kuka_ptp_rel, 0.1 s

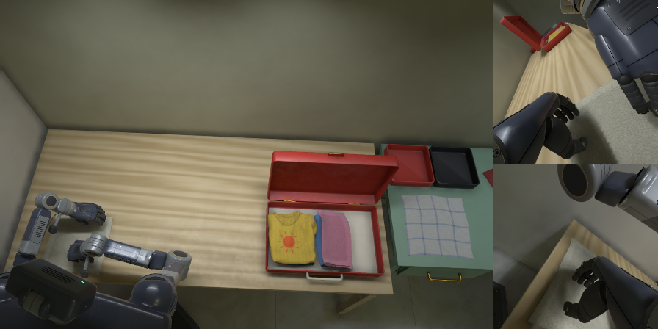R joints -2 34 -73 90 37 -63 -7, 298 178 814, -1 0 -100, 12 99 -1, 43, tips 15 18 125, 21 75 125, 4 76 125, -13 76 122, -28 78 109. L joints 48 37 -60 79 67 -90 -75, 456 169 814, -1 0 -100, -2 100 0, 43, tips 15 -18 124, 21 -76 126, 4 -76 125, -13 -76 122, -28 -78 109. Torso joints 588. Base. Camera -108 -444 2450, 46 -2 -89, 0 -100 3

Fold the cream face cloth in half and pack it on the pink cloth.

R: PTP_REL {A1 -2.89, A2 1.32, A3 1.14, A4 -2.18, A5 0.29, A6 0.79, A7 0.95}
R: GRIP(43.8)
L: PTP_REL {A1 0.80, A2 0.43, A3 0.43, A4 -0.90, A5 0.35, A6 -0.68, A7 -1.45}
L: GRIP(43.8)
